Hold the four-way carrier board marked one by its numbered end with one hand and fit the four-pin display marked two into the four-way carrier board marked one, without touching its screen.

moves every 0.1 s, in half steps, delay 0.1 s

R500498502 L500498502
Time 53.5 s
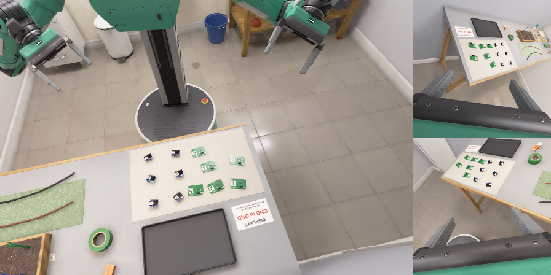C559 R393617376562566458437511423110e295641428 L550611376452561437412461529110e577640480

B504503506
B513511521
B522520538
B528526548
B529527548
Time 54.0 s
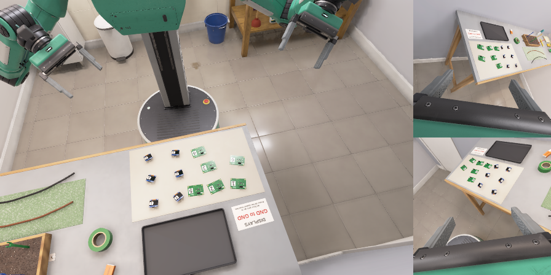C559 R408617367566566464443511418110e304641415 L565611380458561433410461521110e582639485

R501498504 B524522540
B514513524
hold
hold
hold
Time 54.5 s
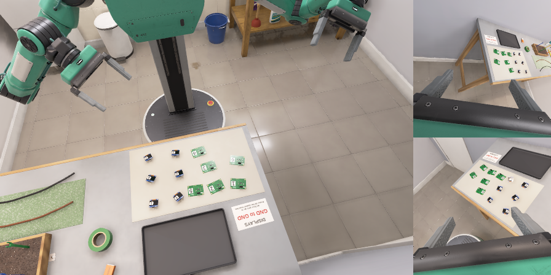C559 R429617358569566470452511413110e323641392 L583611386464561429409461513110e591640493

hold
hold
hold
hold
hold
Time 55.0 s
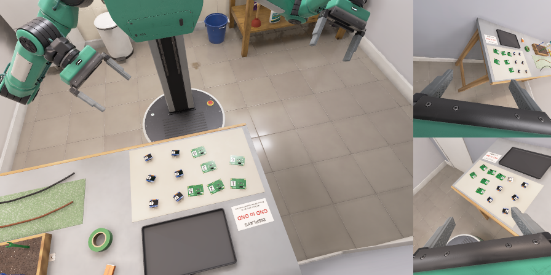C559 R429617358569566470452511413110e323641391 L584611386464561429409461513110e591640493

hold
hold
R499480502498496499500 L470506493503496499497
R498458504498492499500 L441514485506494496492
R498440504496490498500 L421520476507492494500
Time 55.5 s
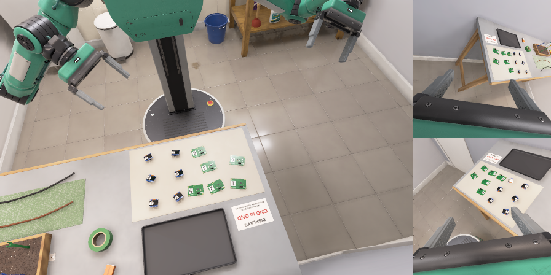C559 R429612358570566472454511412110e324639388 L578613384467563430408462510102e592639493

R499426502495486498500 L409522473509490495496
R501416503495484496500 L405524473509488495500
R500414504495484496500 L405524473509488495495
R500424504495486498500 L408522475509490495500e538440453
R498434504496488498500 L416520476508492497496e531450439
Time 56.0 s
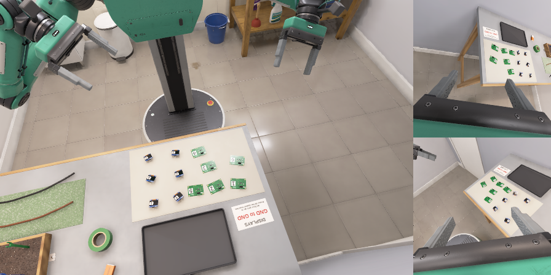C559 R430591359575563478467507406110e329628375 L553620375478571433406467496093e600626486

R499446502499490497500 L422520479508492497500e508498416
R501460503499492497500 L424520480508492497500e480548391
R501472503498494499500 L421520476508492497495e466562378
R499484502498498499500 L415520475508490497500e455558369
L407522474509488495496
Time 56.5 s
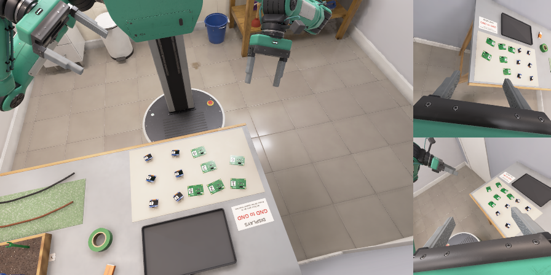C559 R430581359577562483473506404110e332622369 L534626369485576437405470487084e598632464

L403522472510490493500
L403522472509490495495e434518372
L405524473511490496500e449486383
L407524474511490496495e455462388
L407524474511490496500e452452391
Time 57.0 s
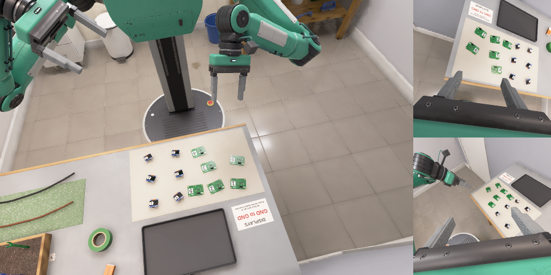C559 R430581359577562482473506404110e332622369 L504634360497583444406478473070e580636421

L404526475511490496496e446446395
L404526475511490496500e439442401
L404524475511490496495e433438405
L406524474511490496500e425434412
L406524476511490496496e422428420
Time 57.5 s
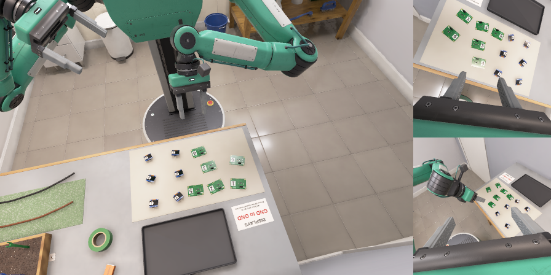C559 R430581359577562482473506404110e332622369 L478641351507588452409486461061e562620394

L404524475511490496500e412426426
L404524475511490496495e406436437
L406524476511490496500e401444448
L407526474511490496494e396462459
L409528473510490498500e395490471
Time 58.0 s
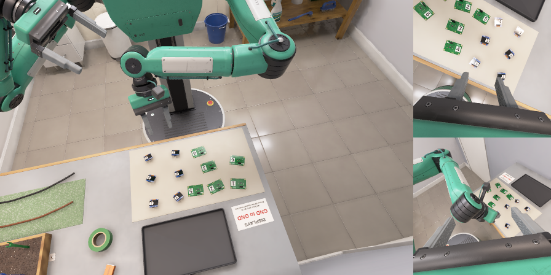C559 R429581359577561482473506404110e332622369 L452649343517591462413496451046e535603377

L417534474510490498500
L441548474507494499500
L467556475504496500496
L491550481
R503498503 L505538489
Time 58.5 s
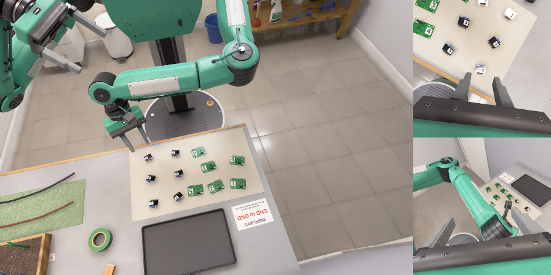C559 R429581359577561482473506404110e333622369 L438662335521593469416501445042e517608375

L506520496
hold
hold
hold
hold
hold
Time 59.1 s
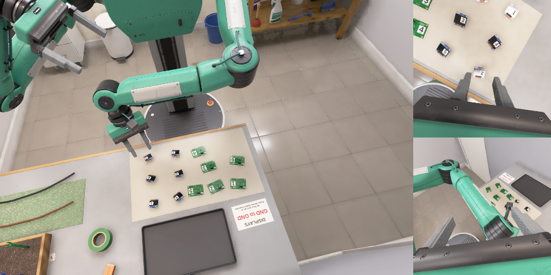C559 R429581359577561482473506404110e333622369 L439664335520593469416500446042e518609375

hold
R502498505
R504496506 L503496503
hold
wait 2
L507516499500500500496
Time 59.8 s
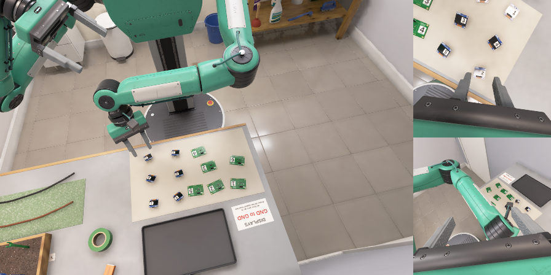C559 R430581359577561482473506404110e333622369 L439664335520593469416500446042e518609375

L513532495497500501495
L513530495
L511522496
L506516496
L503514497
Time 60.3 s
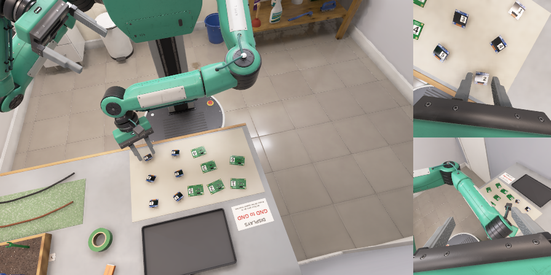C559 R430581359577561482473506404110e333622369 L442671333520593468416499446037e520613376

L503508499
hold
hold
L501498503500500500493
hold
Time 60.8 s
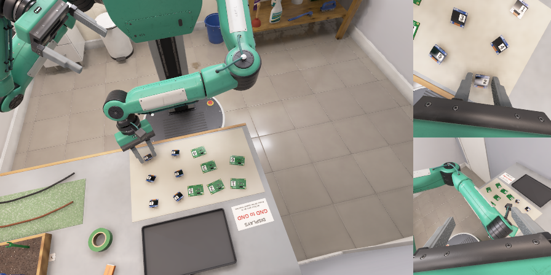C559 R430581359577561482473506404110e333622369 L442673333520592468416499446035e520613376

hold
L501498503500500500493
hold
L501498503500500500493
hold
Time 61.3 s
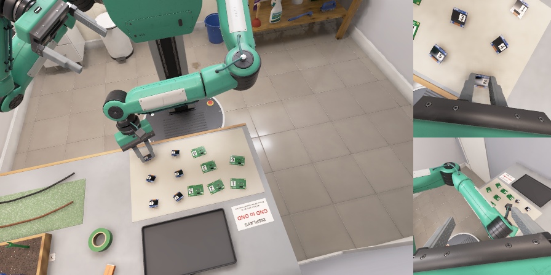C559 R430581359577561482473506404110e333622369 L442673333520593468416500446026e520613376

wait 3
L501498503500500500510
L502498501500500500506
hold
hold
L501498503
L501500503500502500500
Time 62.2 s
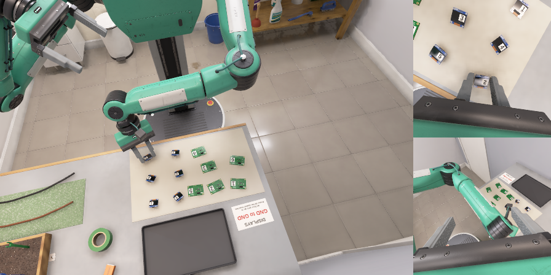C559 R430581359577561482473506404110e333622369 L442673332520593468416500446032e520613376

hold
L501502503
L501500503500500500493
hold
L501498503499500502493
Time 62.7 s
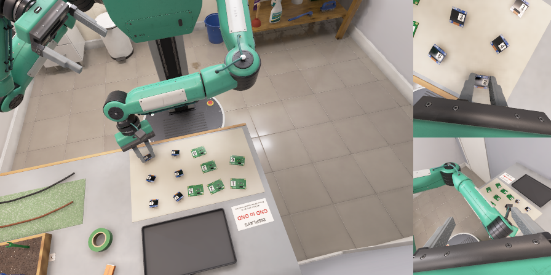C559 R430581359577561482473506404110e333622369 L442673333520593468416500446026e519613376

hold
L501498503500500500500
hold
hold
L504476502
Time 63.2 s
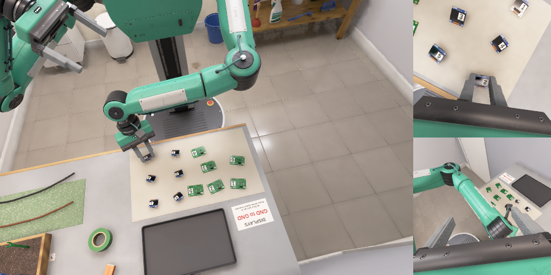C559 R430581359577561482473506404110e333622369 L442674333520593468416500446026e520613376

R506502501500500500496 L509454500
R519516491500498500500 L524446495500504500500
R536536477498496499494 L540448489500510500500
R555552465498494499500 L564466478500518500500
R563562460498494499493 L585484472500526500500
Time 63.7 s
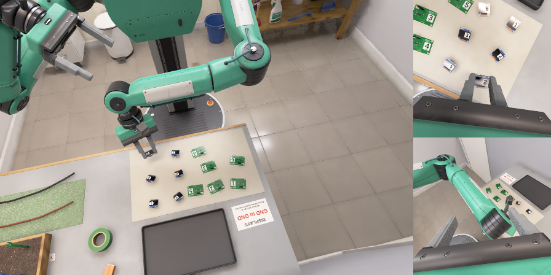C559 R437589354578561484476506403100e337627369 L450662330517593467412500453026e530606376

R565566457496494498500 L594496469500530500500
R565568457496494498494e545552507 L594496469500530500500
R565568457496494498500 L592498470500530500500
R566568455496494498494 L592498470498530499500
R566568455498494499500 L594498469497528501500
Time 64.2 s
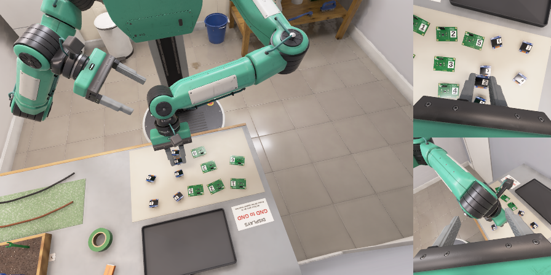C559 R455608341579560488482504402081e349640370 L476661321507593463402500481026e554603384

R568568455498494499494 L594498469499528502500
R568568455496496498500 L594500469504526500500
R566568455496496498493 L594502471511522500500
R564568454496494498500 L592506475520516500500
R564568454496494498494 L588510478526510501500
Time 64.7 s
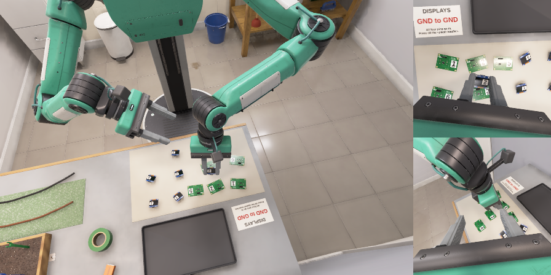C559 R473627328580559492488502401068e362647370 L502663313499596471400499502026e570601394

R562566453498494499500 L581512481529504499500
R564568454498494499493e562518499 L572510486528500497500
R565568457496496498500 L555506489523500497500
R564568458497496497496 L536502494516500498500
R560564463497496497500 L518500499507500499500
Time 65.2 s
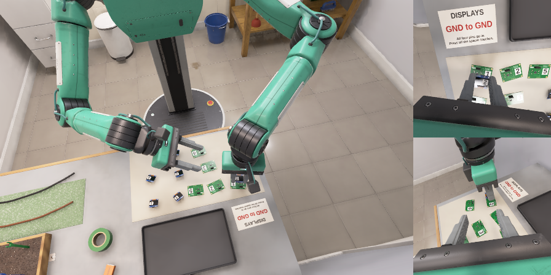C559 R492647315582558496494501400051e378651369 L520665309498600493400499504026e568600392

R558562473498498499500
R556560483 L501498503500500500500
R554558491498500499497 L499498502
R544548495
R531534498
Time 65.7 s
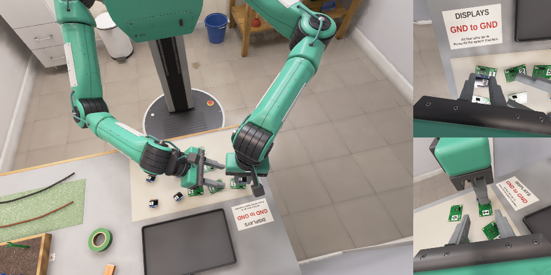C559 R507664310582557497496500400048e392653370 L521666309498600494400498504026e568600392

R515516500
hold
R497498501
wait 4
R495496502 L497498501
L496498500
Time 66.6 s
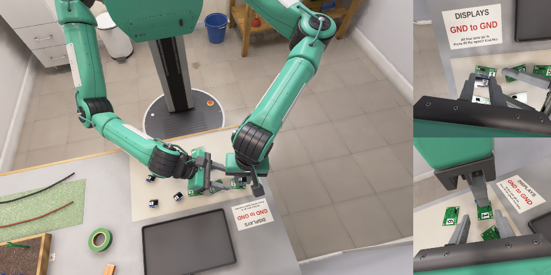C559 R509666310582557496496500400048e393653371 L521666309498600494400498504026e568600392

hold
R497498501
hold
hold
R510506498500500500497 L501504503
R520516494500502500500 L501512503501500498500
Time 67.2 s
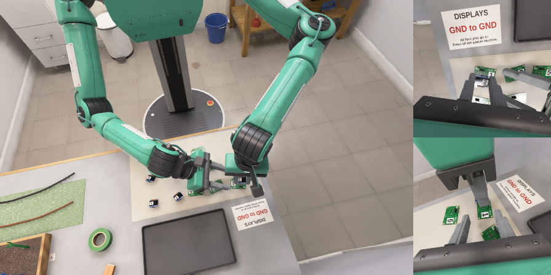C559 R509666310582557496496500400047e393653371 L520666309498600494400498504026e568600392

R518516495 L502514501
R510510498 L499510502
R504510500 L497506503
R504510502 L497506503498500499500
hold
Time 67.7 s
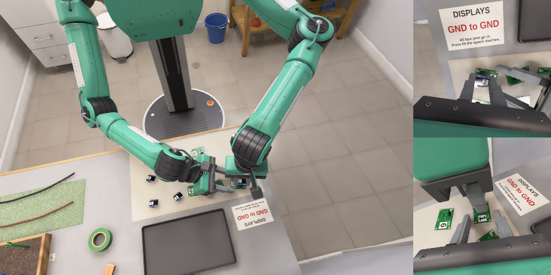C559 R512671309582557496495500400045e397653371 L520669309499600494400499504026e567602392

L499500502
hold
R499498502500500500493
hold
R499498502500500500493
hold
